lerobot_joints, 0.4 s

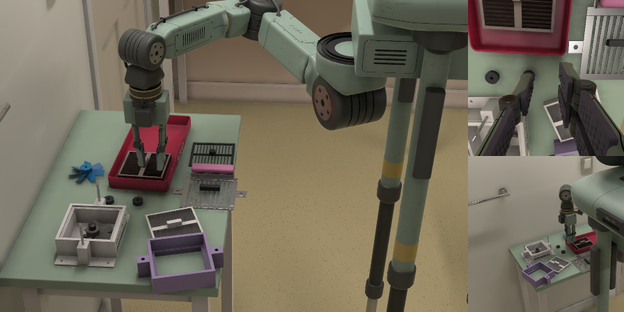R joints 64 94 -79 124 100 -97 -29, 619 -11 835, 0 0 -100, -100 -1 0, 27. Torso joints 580. Base. Camera 328 1284 1690, 8 -84 -54, -100 -9 0
{"j1.pos": 63.6, "j2.pos": 94.5, "j3.pos": -79.0, "j4.pos": 123.6, "j5.pos": 99.9, "j6.pos": -96.9, "j7.pos": -29.5, "grip.pos": 23, "t1.pos": 580.2, "forward.pos": 0.0, "left.pos": 0.0, "turn_left.pos": 0.0}

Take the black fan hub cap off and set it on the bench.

{"j1.pos": 43.2, "j2.pos": 97.7, "j3.pos": -80.5, "j4.pos": 108.4, "j5.pos": 100.2, "j6.pos": -96.4, "j7.pos": -24.1, "grip.pos": 23, "t1.pos": 580.6, "forward.pos": 0.0, "left.pos": 0.0, "turn_left.pos": 0.0}
